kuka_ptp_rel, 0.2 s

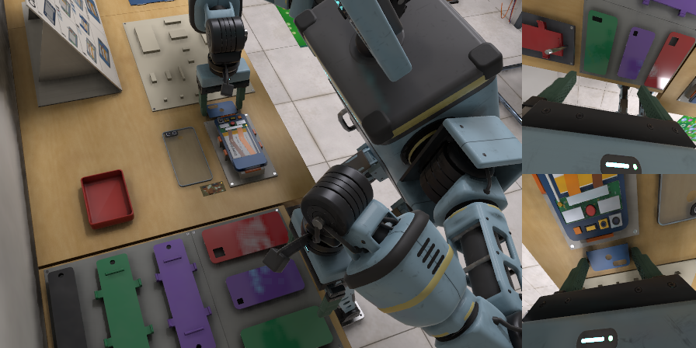R joints 129 53 -92 138 -86 90 -5, 360 -198 15, 0 -1 -100, 100 0 0, 77. L joints 135 69 -73 123 110 -111 58, 391 327 152, 0 0 -100, 0 -100 0, 110. Torso joints 319. Base. Camera 654 612 867, -29 -55 -79, -93 35 9

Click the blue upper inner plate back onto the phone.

R: PTP_REL {A1 -0.15, A2 -0.01, A3 -0.10, A4 0.05, A5 -0.22, A6 -0.08, A7 0.06}
